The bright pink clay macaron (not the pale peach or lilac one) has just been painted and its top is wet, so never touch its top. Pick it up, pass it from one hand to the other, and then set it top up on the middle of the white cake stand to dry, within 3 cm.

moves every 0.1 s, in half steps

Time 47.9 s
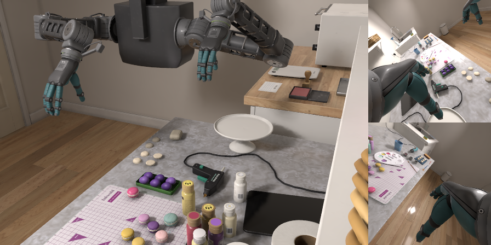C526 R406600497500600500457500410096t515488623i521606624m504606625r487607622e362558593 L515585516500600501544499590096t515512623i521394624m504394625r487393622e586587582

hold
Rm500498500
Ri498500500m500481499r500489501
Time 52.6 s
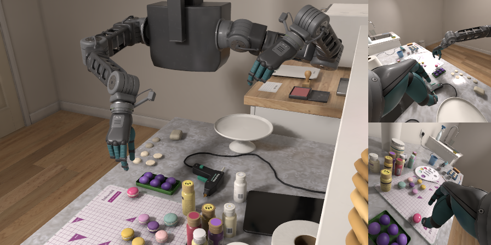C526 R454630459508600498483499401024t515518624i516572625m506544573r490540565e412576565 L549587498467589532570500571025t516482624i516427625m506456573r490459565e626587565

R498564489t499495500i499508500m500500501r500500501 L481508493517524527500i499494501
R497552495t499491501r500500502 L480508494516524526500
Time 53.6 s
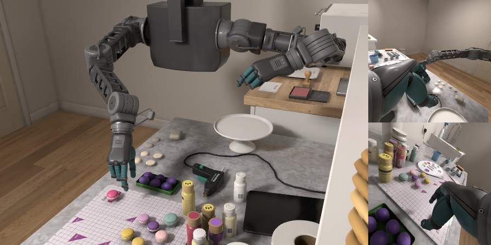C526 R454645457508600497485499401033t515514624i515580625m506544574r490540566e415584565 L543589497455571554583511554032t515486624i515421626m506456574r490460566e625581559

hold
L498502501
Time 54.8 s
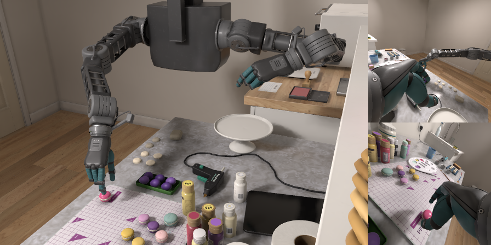C526 R438645454509600497485499401033t515514624i515580625m506544574r490540566e413585566 L543589497455571554583511554032t515486624i515421626m506456574r490460566e625581559

R467500492
R481500495
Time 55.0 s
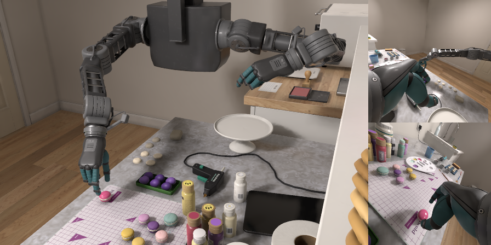C526 R435645453509600497485499401033t515514624i515580625m506544574r490540566e413585566 L543589497455571554583511554032t515486624i515421626m506456574r490460566e625581559

hold
hold
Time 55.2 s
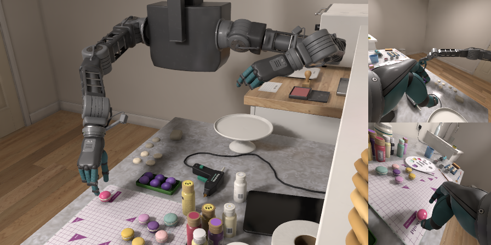C526 R434645453509600497485499401033t515514624i515580625m506544574r490540566e413585566 L543589497455571554583511554032t515486624i515421626m506456574r490460566e625581559

hold
R500518500
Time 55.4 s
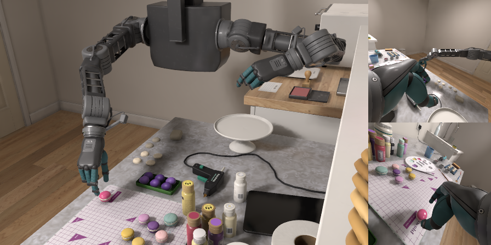C526 R434645453509600497485498401033t515514624i515580625m506544574r490540566e413585566 L543589497455571554583511554032t515486624i515421626m506456574r490460566e625581559

R500534500
R503540501
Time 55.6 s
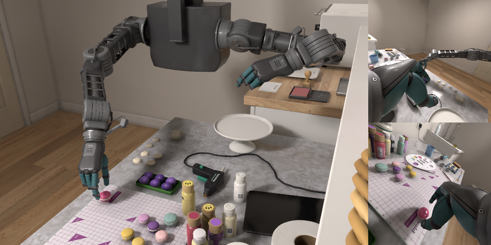C526 R434650453509600497485499401033t515514624i515580625m506544574r490540566e414587566 L543589497455571554583511554032t515486624i515421626m506456574r490460566e625581559

R503532501
R500526500
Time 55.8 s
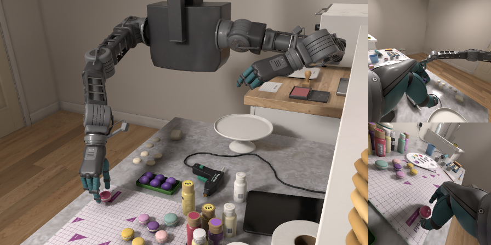C526 R434653453509600497485499401033t515514624i515580625m506544574r490540566e415588566 L543589497455571554583511554032t515486624i515421626m506456574r490460566e625581559

R500520500
R500510500
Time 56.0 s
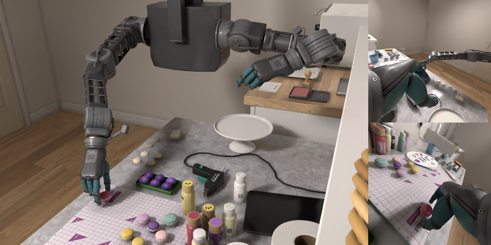C526 R434654453509600497485499401033t515514624i515580625m506544574r490540566e416589566 L543589497455571554583511554032t515486624i515421626m506456574r490460566e625581559

hold
hold
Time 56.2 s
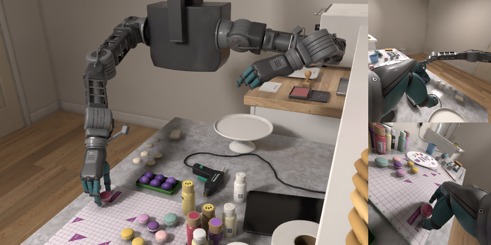C526 R434655453509600497485499401033t515514624i515580625m506544574r490540566e416589566 L543589497455571554583511554032t515486624i515421626m506456574r490460566e625581559

hold
hold
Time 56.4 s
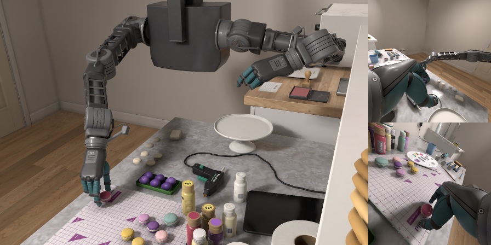C526 R434655453509600497485499401033t515514624i515580625m506544574r490540566e416589566 L543589497455571554583511554032t515486624i515421626m506456574r490460566e625581559

R504502500
R507502500
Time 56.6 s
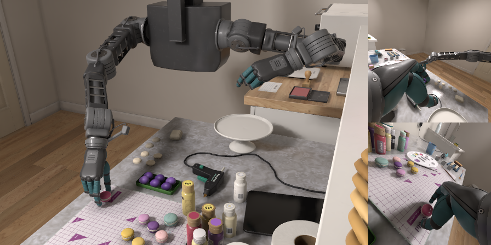C526 R435655453509600497485499401033t515514624i515580625m506544574r490540566e416589566 L543589497455571554583511554032t515486624i515421626m506456574r490460566e625581559

hold
R503500501
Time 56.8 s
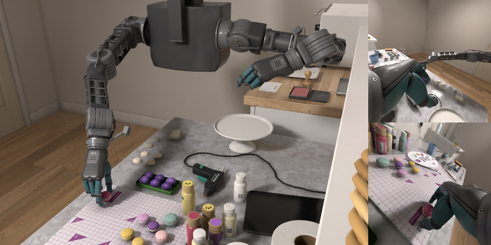C526 R435655453509600497485499401033t515514624i515580625m506544574r490540566e417590566 L543589497455571554583511554032t515486624i515421626m506456574r490460566e625581559

hold
hold
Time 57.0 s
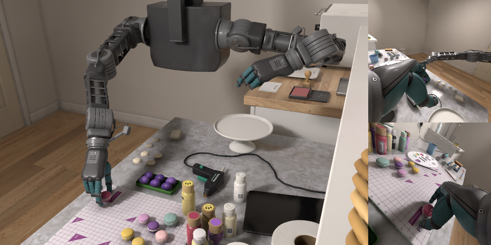C526 R435655453509600497485499401033t515514624i515580625m506544574r490540566e417590566 L543589497455571554583511554032t515486624i515421626m506456574r490460566e625581559

Rt500506500i500495500
hold
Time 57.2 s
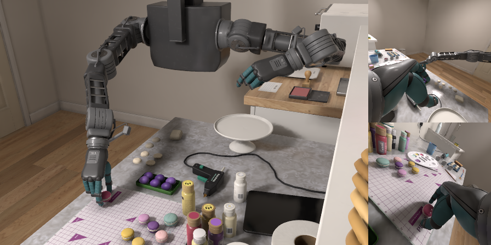C526 R435655453509600497485499401029t515516624i515577625m506544574r490540566e417590566 L543589497455571554583511554032t515486624i515421626m506456574r490460566e625581559

Ri500495500
Rt500504500i500496500
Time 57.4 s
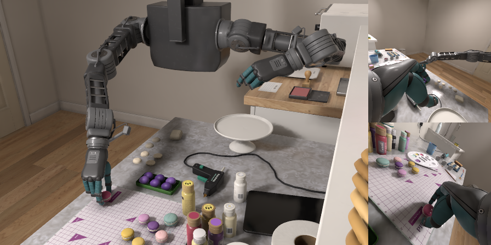C526 R435655453509600497485499401025t515519624i515575625m506544574r490540566e417590566 L543589497455571554583511554032t515486624i515421626m506456574r490460566e625581559

Rt500503500i500496500
Rt500503500i500496500
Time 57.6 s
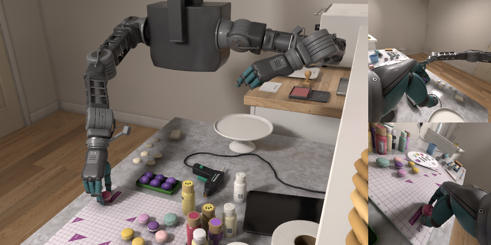C526 R435655453509600497485499401022t515521624i515573625m506544574r490540566e417590566 L543589497455571554583511554032t515486624i515421626m506456574r490460566e625581559

Rt500504500i500496500
Ri500496500
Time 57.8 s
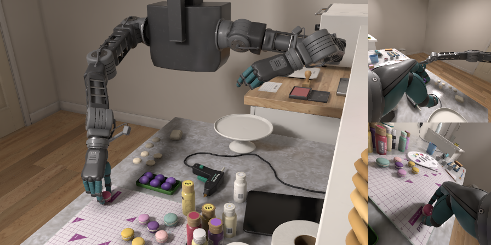C526 R435655453509600497485499401019t515523624i515571625m506544574r490540566e417590566 L543589497455571554583511554032t515486624i515421626m506456574r490460566e625581559

Rt500504500i500496500
Rt500499500i500501500
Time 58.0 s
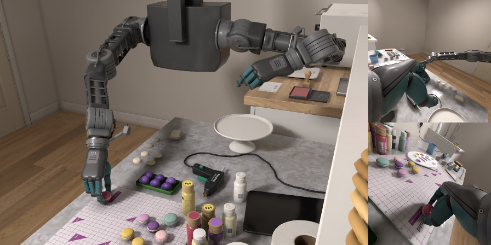C526 R435655453509600497485499401018t515524624i515570625m506544574r490540566e417590566 L543589497455571554583511554032t515486624i515421626m506456574r490460566e625581559

Rt500504499i501497499m500500499
Rt500508498i501492498m500500497r500500497
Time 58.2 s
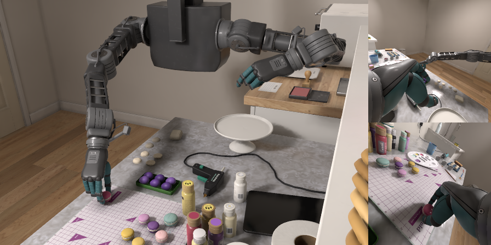C526 R435655453509600497485499401017t515524624i516570625m506544574r490540566e417590566 L543589497455571554583511554032t515486624i515421626m506456574r490460566e625581559

Rt500511498i501489498
Rt501510498m500500497r500500497
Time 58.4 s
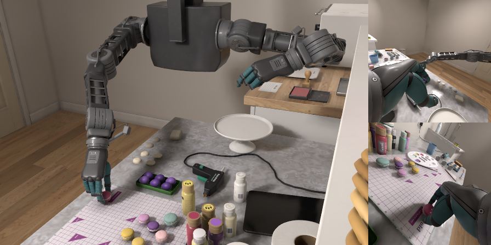C526 R435655453509600497485499401016t515525624i515569625m506544571r490540563e417590566 L543589497455571554583511554032t515486624i515421626m506456574r490460566e625581559

R500492500t501510498m500500497r500500497
R500478500i501490498m500500497
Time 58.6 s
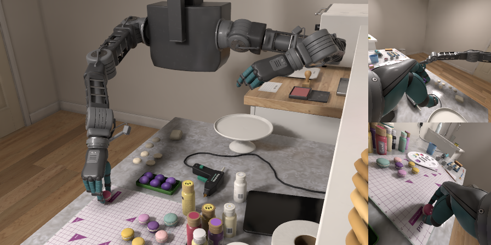C526 R436654453509600497485499401016t515525624i515569625m506544569r490540561e416589566 L543589497455571554583511554032t515486624i515421626m506456574r490460566e625581559

R500456500m500500497r500500497
R499434498m500500497r500501497
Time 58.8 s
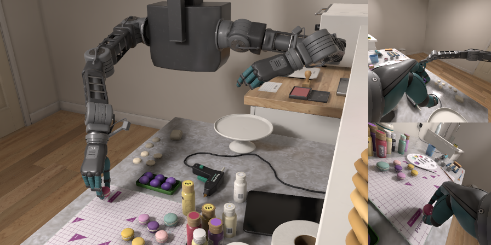C526 R436649453508600497485498401016t515525624i515568625m506544568r490540560e415588566 L543589497455571554583511554032t515486624i515421626m506456574r490460566e625581559

R504416502498496501500
R512404509498494501500t501511498m500500497r500501498
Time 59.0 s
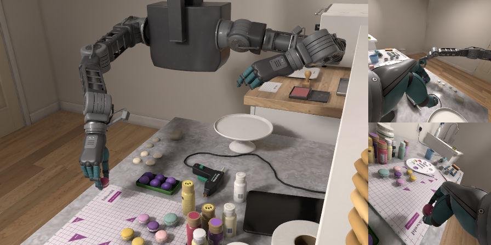C526 R436640453508600496486498401016t515525624i515568625m506544566r490541558e412584566 L543589497455571554583511554032t515486624i515421626m506456574r490460566e625581559

R528404523497490499500
R547410534497484499500m500501497r500501498
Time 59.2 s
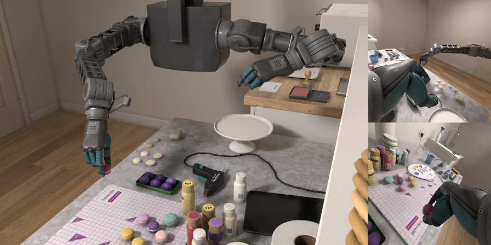C526 R439631456508600495490496401016t515525624i515569625m506544564r490541557e407579567 L543589497455571554583511554032t515486624i515421626m506456574r490460566e625581559

R562430547496476500500
R574448555493472500500
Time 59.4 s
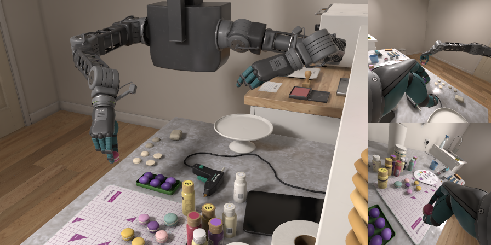C526 R446624461508599494498494400016t515525624i515569625m506545563r490542556e402575569 L543589497455571554583511554032t515486624i515421626m506456574r490460566e625581559

R580464561493470500500e460492522
R585470565493468500500
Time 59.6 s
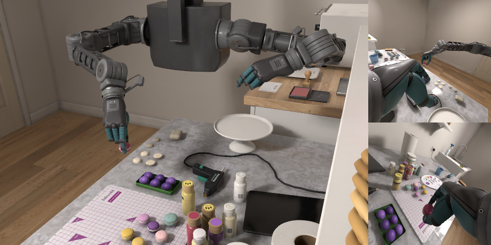C526 R454621467509599492509491401016t515525624i515569625m506545563r490542556e398573571 L543589497455571554583511554032t515486624i515421626m506456574r490460566e625581559

R587474564493468500500
R587474564491468501500
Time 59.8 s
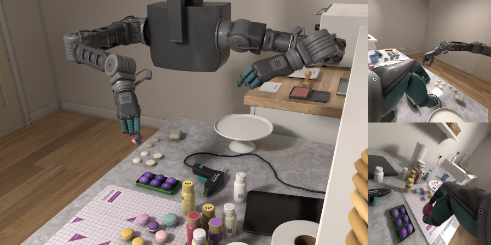C526 R462618474509599490520488403016t515525624i515569625m506545563r490542556e396573573 L543589497455571554583511554032t515486624i515421626m506456574r490460566e625581559

R587476564491468501500
R585476565493468500500
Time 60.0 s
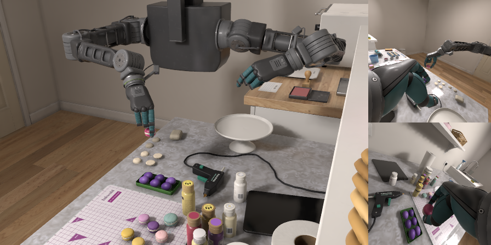C526 R471615480510599488530485406016t515525624i515569625m506545563r490542556e394572574 L543589497455571554583511554032t515486624i515421626m506456574r490460566e625581559

R584476563493468500500
R584474563493468500500
